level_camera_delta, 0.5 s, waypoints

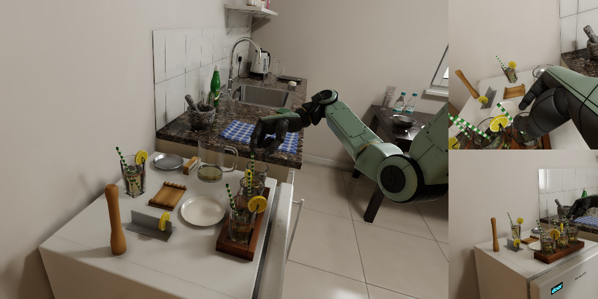R 140 351 697, -39 66 -65, -85 2 53, 6, tips 19 38 149, 21 74 151, 8 52 89, -13 49 80. Camera 527, 4 45 89, 100 -9 0

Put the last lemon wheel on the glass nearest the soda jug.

R504434511530498483501t500500500i500500500m500500500r500500499
